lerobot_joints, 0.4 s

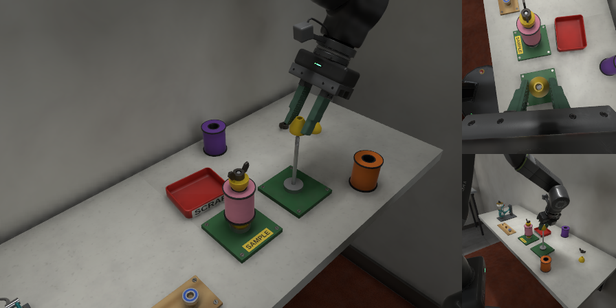R joints -13 38 87 35 61 70, 502 165 167, -13 48 -87, 97 26 0, 32. Torso joints 504. Base. Camera -10 478 552, 75 -26 -61, -35 -94 -3
{"j1.pos": -13.4, "j2.pos": 37.9, "j3.pos": 86.9, "j4.pos": 34.7, "j5.pos": 61.1, "j6.pos": 69.6, "grip.pos": 30, "t1.pos": 504.0, "forward.pos": 0.0, "left.pos": 0.0, "turn_left.pos": 0.0}

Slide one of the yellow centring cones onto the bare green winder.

{"j1.pos": -13.2, "j2.pos": 40.7, "j3.pos": 87.4, "j4.pos": 35.8, "j5.pos": 58.5, "j6.pos": 67.4, "grip.pos": 21, "t1.pos": 503.9, "forward.pos": 0.0, "left.pos": -0.1, "turn_left.pos": 0.0}
